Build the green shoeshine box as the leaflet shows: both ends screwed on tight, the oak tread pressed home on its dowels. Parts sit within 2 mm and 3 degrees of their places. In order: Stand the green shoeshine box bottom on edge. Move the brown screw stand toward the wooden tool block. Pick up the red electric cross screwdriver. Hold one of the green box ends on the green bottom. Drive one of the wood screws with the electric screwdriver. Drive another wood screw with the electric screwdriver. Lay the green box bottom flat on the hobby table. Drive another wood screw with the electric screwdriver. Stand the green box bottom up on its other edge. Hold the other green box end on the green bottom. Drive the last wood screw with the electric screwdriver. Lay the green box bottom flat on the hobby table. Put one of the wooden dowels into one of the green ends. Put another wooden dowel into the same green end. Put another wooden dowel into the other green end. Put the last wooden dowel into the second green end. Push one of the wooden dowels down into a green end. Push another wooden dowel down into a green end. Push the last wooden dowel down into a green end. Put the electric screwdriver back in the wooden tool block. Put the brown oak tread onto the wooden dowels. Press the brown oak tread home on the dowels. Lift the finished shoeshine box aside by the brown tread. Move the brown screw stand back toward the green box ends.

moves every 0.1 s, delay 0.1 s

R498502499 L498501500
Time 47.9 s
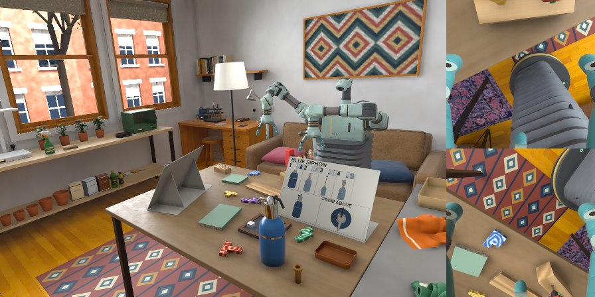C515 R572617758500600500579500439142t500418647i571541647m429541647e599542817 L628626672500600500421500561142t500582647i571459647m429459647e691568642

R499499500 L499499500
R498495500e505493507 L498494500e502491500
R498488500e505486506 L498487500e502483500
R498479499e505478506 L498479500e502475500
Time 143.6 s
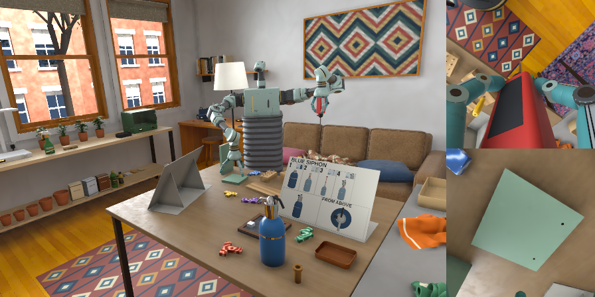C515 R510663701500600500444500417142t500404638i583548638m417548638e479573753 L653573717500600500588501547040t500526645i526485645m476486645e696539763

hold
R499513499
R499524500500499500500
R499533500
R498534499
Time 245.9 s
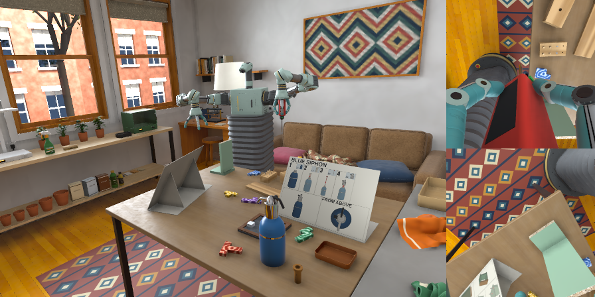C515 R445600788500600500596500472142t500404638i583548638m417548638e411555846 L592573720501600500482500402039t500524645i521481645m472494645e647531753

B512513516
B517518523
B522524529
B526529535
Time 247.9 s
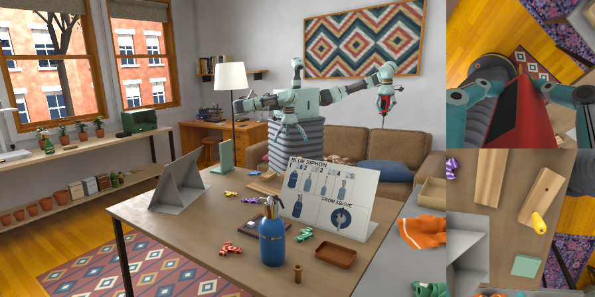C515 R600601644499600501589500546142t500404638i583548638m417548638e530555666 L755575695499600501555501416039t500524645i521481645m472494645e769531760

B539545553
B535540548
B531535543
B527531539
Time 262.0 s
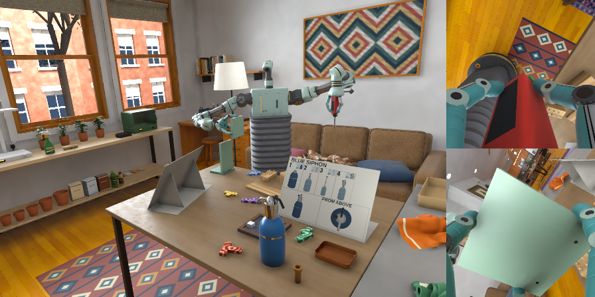C515 R516588711582499443501600500130t500438650i567536648m428538646e446592810 L676574713500600500521500402039t500524645i521481645m472493645e714531766

hold
hold
Rt499535496
hold
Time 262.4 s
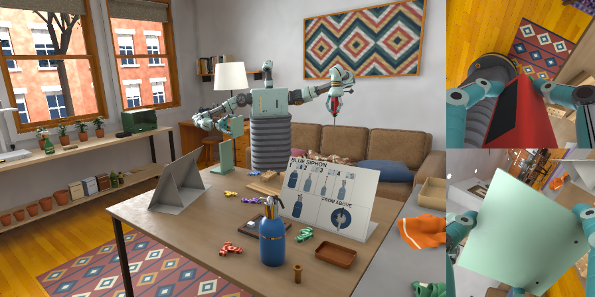C515 R515588711582499443501600500130t500438650i567536648m428538646e446591810 L676573714500600500521500402039t500524645i521481645m472493645e714531766

hold
R498500497
R495496489
R491493478500499500500t499534497i422473487m578471491
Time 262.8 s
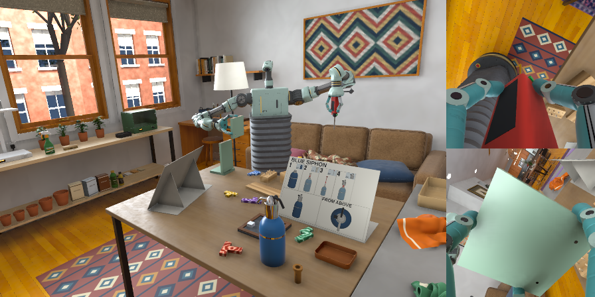C515 R515587711582499443501600500130t500438650i567536648m428538646e446591809 L676573714500600500521500402039t500524645i521481645m472493645e714531766

R484492461
R479498449500498501500
R479518449
R483540459
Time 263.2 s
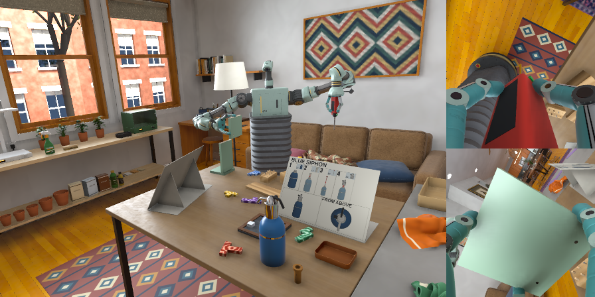C515 R510586697583500444500600500130t500438650i567536648m428538646e449594797 L676573714500600500521500402039t500524645i521481645m472493645e714531766

R490554474
R494558485500500500500
R496561492
R496565494
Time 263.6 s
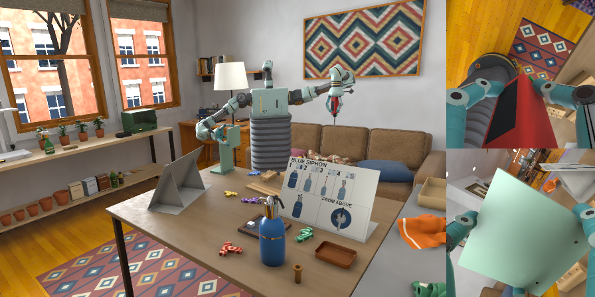C515 R508604690583500445500600500130t500438650i567536648m428538646e456604791 L676573714500600500521500402039t500524645i521481645m472493645e714531767

R496568494t499533497
R496571493
R497572493
R497572494
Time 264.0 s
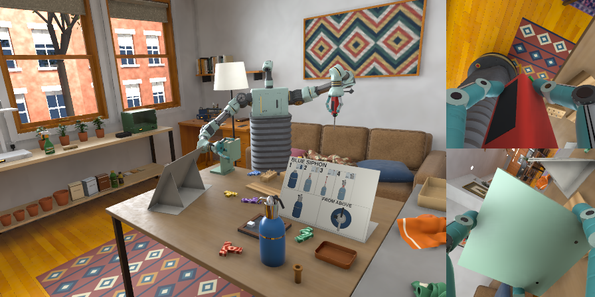C515 R507627688583500445500600500130t500438650i567536648m428538646e464614787 L676573714500600500521500402039t500524645i521481645m472493645e714531766

R497572494
R497571493t499532497i422473487m579472491
R497561493
R497549494
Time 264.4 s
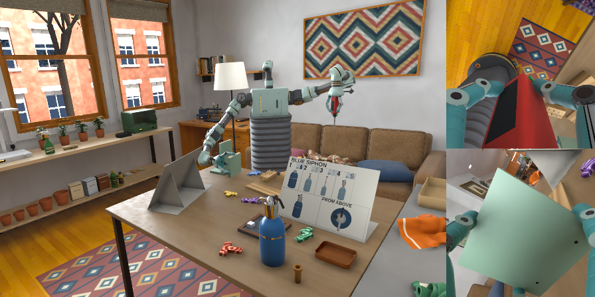C515 R507649687583499445501600500130t500438650i567536648m428538646e476620778 L676573714500600500521500402039t500524645i521481645m472493645e714531767

R496531496
R496518497
hold
R497505497
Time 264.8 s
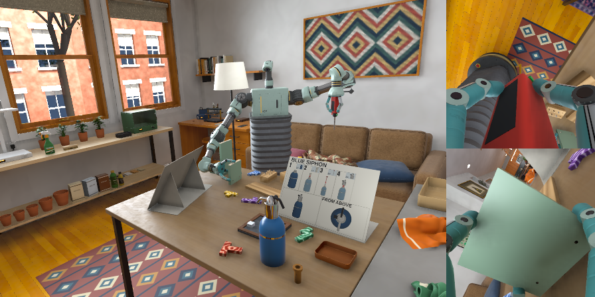C515 R507656687583500445500600500130t500438650i567536648m428538646e481620772 L676573714500600500521500402039t500524645i521481645m472493645e714531767

Rt499532497
Rt499531497
Rt499531497m579472490
Rt499531497
R497507497t499531497m580473490
R496512497500499501500t499531497
R497516496t499531497
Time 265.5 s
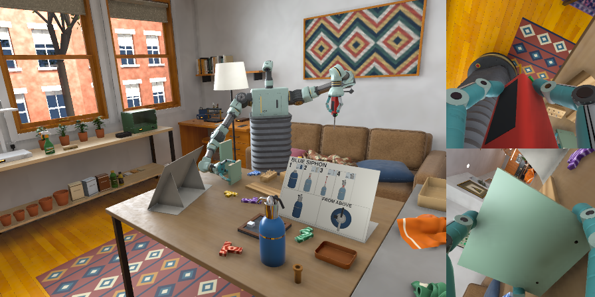C515 R507657687583500445500600500130t500438649i567536648m428538646e482620770 L676573714500600500521500402039t500524645i521481645m472493645e714531766

R497516496t499524499i435473495m566473498
Rt500508501i479492505m521492506
Rt500499500i500501500m499500500
Rt500499500i501502500m498502500
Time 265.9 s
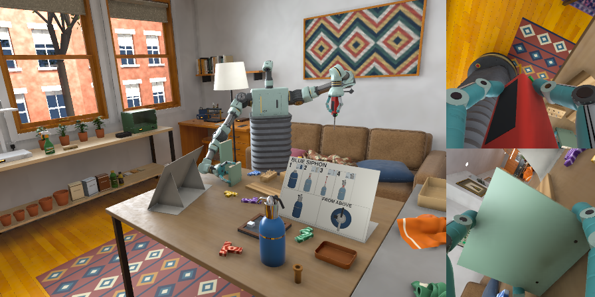C515 R507660686584501445499600500131t500437649i568535648m428538646e486618765 L676573714500600500521500402039t500524645i521481645m472493645e714531766

Rt500498500i502502499m498503499
Rt500497501i502502499m499503499
R496506495t500480495i510508492m493507493
Rt500479494i513511490m491509492
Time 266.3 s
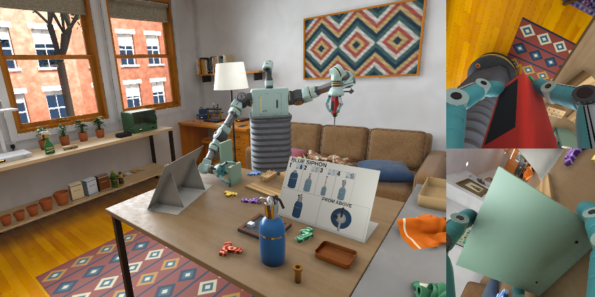C515 R507660687584501445499600500141t500432650i572538646m424541644e487618764 L676573714500600500521500402039t500524645i521481645m472493645e714531766

Rt500483494i508507494m495505495
Ri501502499m501501500
Rt500497498i496498503m505497504
hold
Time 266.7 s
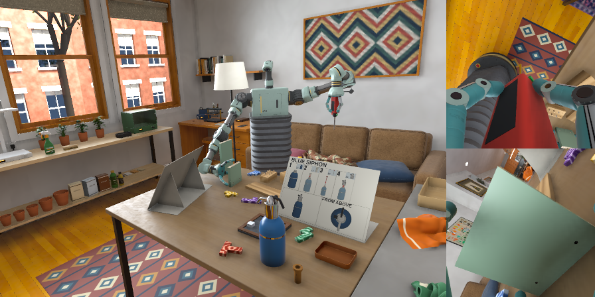C515 R507660687584501445499600500142t500412643i581546640m419547639e487618764 L676573714500600500521500402039t500524645i521481645m472493645e714531766

R495505496
R490504499
R484502504t500502502i497498502m503498502
R476497509501500500500t500510504i490494504m510494504
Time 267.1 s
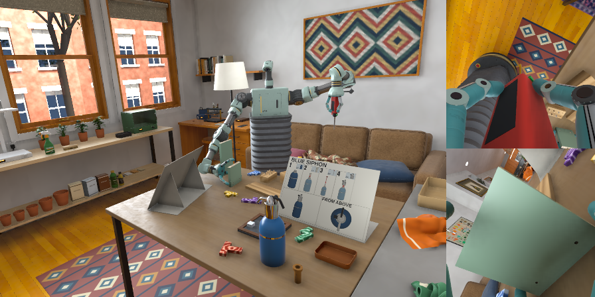C515 R506660687584501445499600500142t500411642i578545642m422544642e486618765 L676573714500600500521500402039t500524645i521481645m472493645e714531766

R472492512502500502500t500510504m510494504
R476486510505499506500t500509503i492496503m508496503
R484482507507499511500t500505501i490495501m509495501
R491479504509500514500t500504500i488493500m512494500
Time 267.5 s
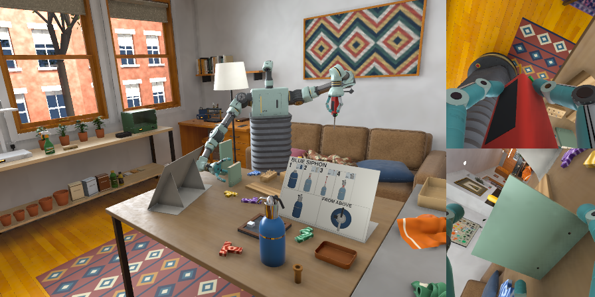C515 R499656691584506446495600503140t500422647i568539646m432539646e474617777 L676573714500600500521500402039t500524645i521481645m472493645e714531766

R494478502510500515500t500504500i489494500m510494500
R494476502511500516500t500509500i490494500m510494500e459466531
R495468501516500522500t500509500i489493500m511494500e455448522
R495458502521500529500t500509499i489493500m511494500
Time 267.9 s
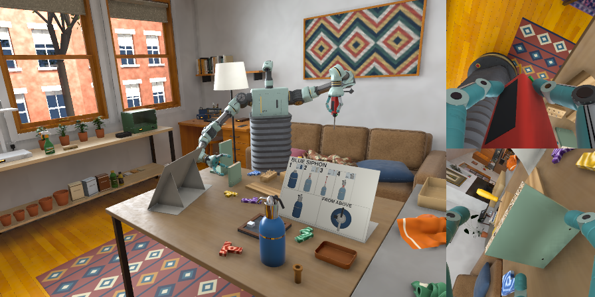C515 R497648692581527448477596514113t500430647i553531646m446531647e460608786 L676573714500600500521500402039t500524645i521481645m472493645e714531766

R498453501524500535500t500508499i489494500m510494500
R501457500526500538500t500509500i489494500m510494500
R506468495527501540500t500509500i489494500m510494500
R511479489528501541500t500510500i491495500m510494500
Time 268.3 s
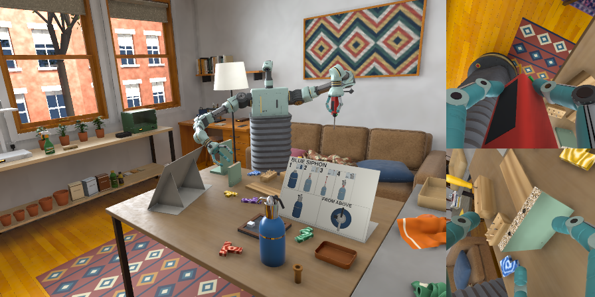C515 R497635693562568461442573536085t500442646i540523646m459524647e451585781 L676573714500600500521500402039t500524645i521481645m472493645e714531766

R518493482528501541500t500510500i496498500m504498500
R524504478527501541500t500509500i497498500m504498500
R525510479524501537500t500512500
R523510482520501531500t500508499i489494497m511493497
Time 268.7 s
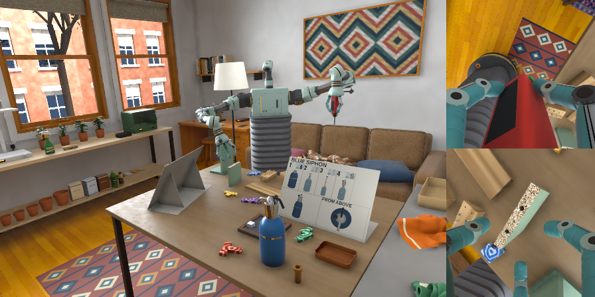C515 R503634689523596486419527552067t500454646i534520646m466520647e464573758 L676573714500600500521500402039t500524645i521481645m472493645e714531766

R515507488513501520500t500501500i499500500m501499500
Rt500503500i498499500m503498500
Ri505502501m496503501
R499502498501500501500
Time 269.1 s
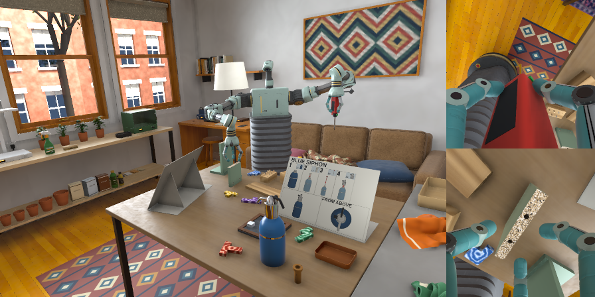C515 R507636687500600499416501554057t500460646i530518646m470517646e475570747 L676573714500600500521500402039t500524645i521481645m472493645e714531767

hold
hold
hold
hold
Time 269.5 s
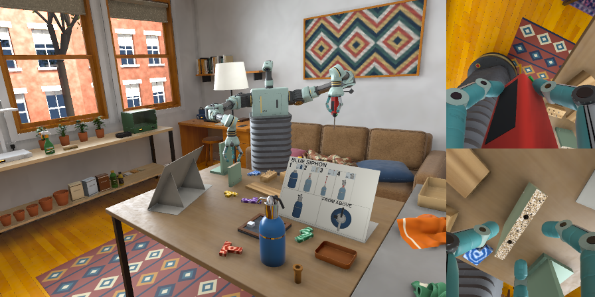C515 R507636686500600500416500554059t500462646i533518646m468519646e475570747 L676573714500600500521500402039t500524645i521481645m472493645e714531767

hold
R500502497
R500502496
Lt499463476i457529460m551520456
hold
